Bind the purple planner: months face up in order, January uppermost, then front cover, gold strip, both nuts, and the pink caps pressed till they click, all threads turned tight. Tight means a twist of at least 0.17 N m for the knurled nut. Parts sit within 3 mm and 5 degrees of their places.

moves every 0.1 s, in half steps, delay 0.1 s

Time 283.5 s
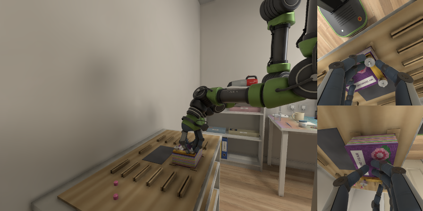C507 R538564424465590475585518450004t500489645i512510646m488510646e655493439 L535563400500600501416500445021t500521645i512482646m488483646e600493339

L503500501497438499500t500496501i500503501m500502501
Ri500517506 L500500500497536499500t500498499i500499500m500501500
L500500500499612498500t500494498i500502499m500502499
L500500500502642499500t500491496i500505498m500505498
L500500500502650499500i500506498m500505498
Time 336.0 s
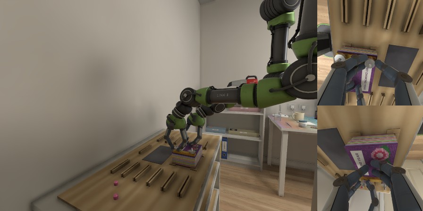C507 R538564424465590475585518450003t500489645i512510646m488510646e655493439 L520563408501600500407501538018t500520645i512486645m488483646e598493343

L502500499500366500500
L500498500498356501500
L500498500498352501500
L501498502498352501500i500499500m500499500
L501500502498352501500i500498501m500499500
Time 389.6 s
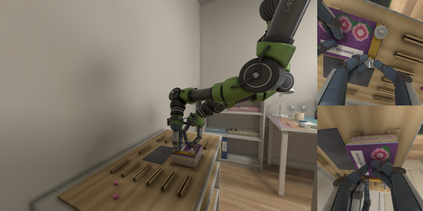C507 R538564424465590474585518450004t500489645i512510646m488510646e655493439 L521563408500600500472500404013t500517643i512488646m488485646e581489362

Ri500515506 L500500500500562500500
L499500498500560500500
hold
L502500499500512500500
hold
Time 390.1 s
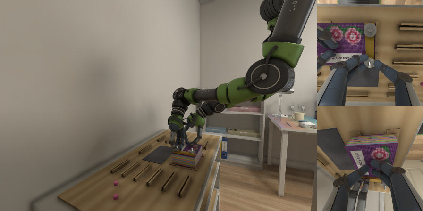C507 R538564424465590474585518450003t500489645i512510647m488510646e655493439 L520564408500600500445500416013t500517643i512488646m488485646e584490358

hold
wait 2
Lt500494498i500506498m500506498
Ri500516505 L500500500500492500500t500499500i500500501m500501500
L500500500500464500500t500501500i500498500m500498500
L502500499500432500500i500500499m500499500
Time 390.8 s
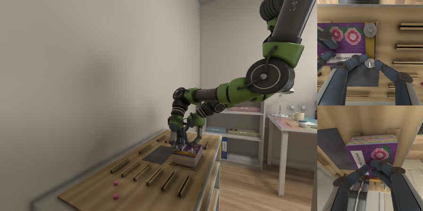C507 R538564424465590474585518450003t500489645i512510647m488510646e655493439 L521564408500600500447500415016t500518644i512487647m488484646e584490358

L502500499500408500500i500500499
L500500500500404500500t500501501i500501500m500502500
L500498500500432500500t500496499i500504499m500506498
Lt500491498i500507498m500509497
Ri500516505 L500498500500494500500t500487496i500511496m500512496
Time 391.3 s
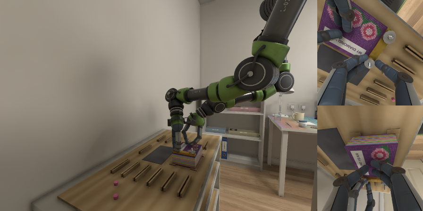C507 R538564424465590474585518450003t500489645i512510647m488510646e655493439 L521564408500600501502501400017t500519644i512487646m488483647e578488364

L497498499500510500500t500487495i500512495m500514495
L497498499500538500500
L497500499500564500500t500487495m500515495
L497498499500584500500i500511496
L497498499500592500500m500514495
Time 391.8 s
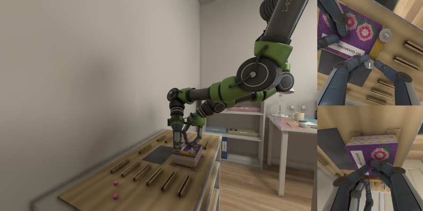C507 R538564424465590474585518450003t500489645i512510647m488510646e655493439 L521564408500600501480501402012t500517644i512490645m488484646e580489363

L496498500499596503500
L496498500499590503500t500490496i500506497m500511496
L496498502499564503500t500497499i500502499m500504499
L498498501501524502500t500501500i500499500m500499500
L499500503503462501500t500502500i500498500m500498500
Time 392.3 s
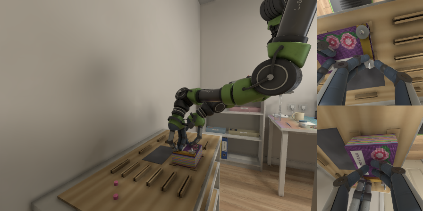C507 R538564424465590475585519450003t500489645i512510646m488510646e655493439 L521564408500600500428500430014t500518644i512490645m488484647e587491356

Ri500517505 L499500503502408499500t500500499i500500499m500500499
L499500503500372500500t500500499i500499500m500500499
L499498503497366499500t500503501i500497501m500501499
L498498501497402499500t500497500i500503500m500506499
Lt500489497i500509497m500511497
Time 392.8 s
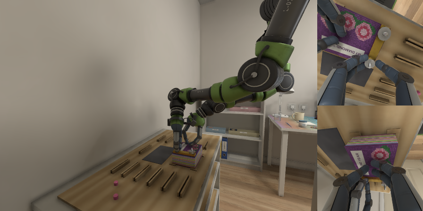C507 R538564424465590474585518450004t500489645i512510646m488510646e655493439 L521564409500600501490501401019t500521644i512487646m488482646e580489362

L501498497500486500500t500484495i500512496m500513496
L501498497500508500500t500486495
L499498498500536500500t500486495i500511496m500513496
L499498498500562500500i500512495m500514495
L499498498500582500500t500492497i500508497m500509497
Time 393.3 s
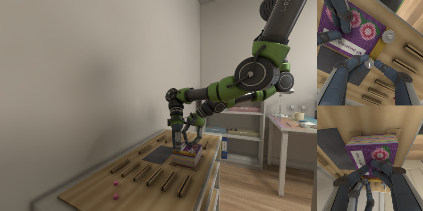C507 R538564424465590474585518450004t500489645i512510646m488510646e655493439 L521564408500600501491501400014t500518644i512489646m488485646e578488364

L499498498498590501500t500490496i500510496m500510496
L501500497499594503500t500488495i500512495m500510496
L501500497499588503500t500490496i500510496m500508497
L501498497501562502500t500497499i500504499m500502499
L501500497500524500500t500501500i500499500m500499500
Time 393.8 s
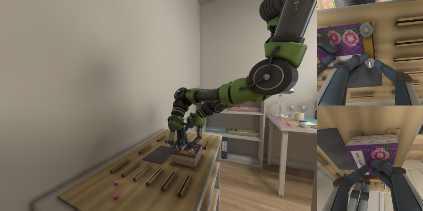C507 R538564424465590474585518450004t500489645i512510646m488510646e655493439 L520564408500600500433500426013t500517644i512488646m488486646e586491357

Ri500516506 L502500499500462500500t500503500i500498500m500498500
L504500498500406500500t500501500i500500499m500500499
L504500500500370500500t500501500m500500499
L503500501499366498500t500501501i500501500m500501500
L500498500499404498500t500495499i500505499m500506499
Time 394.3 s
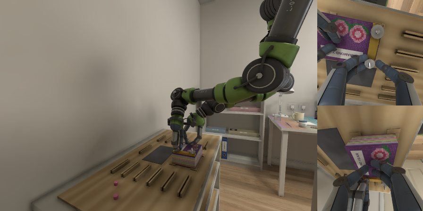C507 R538564424465590474585518450003t500489645i512510647m488510646e655493439 L521564408499600501472501404018t500520644i512486646m488483646e583490360

Lt500489496i500510496m500510497
L501498497499488498500t500488496i500510496m500511496
L501498497500510500500t500492497i500508497m500509497
L501498497500538500500t500491497i500509496m500511496
Ri500516505 L501498497500562500500t500490496i500511496m500512496
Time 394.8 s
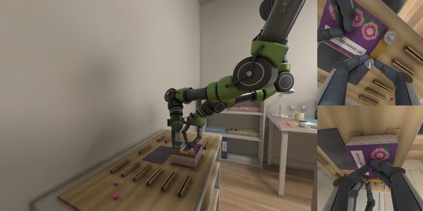C507 R538564424465590474585518450003t500489645i512510647m488510646e655493439 L521564409500600501500501400014t500517644i512488646m488484646e578488364

L501498497498556501500t500489495i500512495
L501498497498534501500t500489496
hold
Lm500512495
hold
